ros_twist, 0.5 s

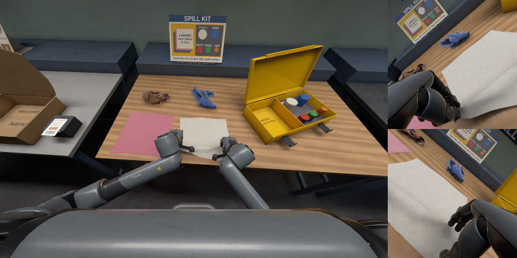R 414 -156 44, 2 0 -100, 100 -6 2, 47, tips 17 15 124, 26 78 125, 6 79 125, -13 40 66. L 443 75 62, 0 1 -100, -100 5 0, 0, tips 17 -38 124, 24 -52 125, 6 -51 125, -14 -43 56. Base. Head 0 55. Camera 122 0 660, 57 0 -82, 0 -100 0

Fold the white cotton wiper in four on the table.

right_twist: {linear: {x: -0.002, y: 0.001, z: -0.029}, angular: {x: 0.00, y: 0.00, z: 0.00}}
right_gripper: {position: 0.047}
right_thumb: {thumb_x: 0.000, thumb_y: 0.000, thumb_z: 0.000}
right_index: {index_x: 0.000, index_y: 0.000, index_z: 0.000}
right_middle: {middle_x: 0.000, middle_y: 0.000, middle_z: 0.000}
right_ring: {ring_x: 0.000, ring_y: 0.000, ring_z: 0.000}
left_twist: {linear: {x: 0.000, y: 0.000, z: 0.000}, angular: {x: 0.00, y: 0.00, z: 0.00}}
left_gripper: {position: 0.000}
left_thumb: {thumb_x: 0.000, thumb_y: 0.000, thumb_z: 0.000}
left_index: {index_x: 0.000, index_y: 0.000, index_z: 0.000}
left_middle: {middle_x: 0.000, middle_y: 0.000, middle_z: 0.000}
left_ring: {ring_x: 0.000, ring_y: 0.000, ring_z: 0.000}
cmd_vel: {linear: {x: 0.000, y: 0.000}, angular: {z: 0.000}}
head: {pan: 0.00, tilt: 0.00}
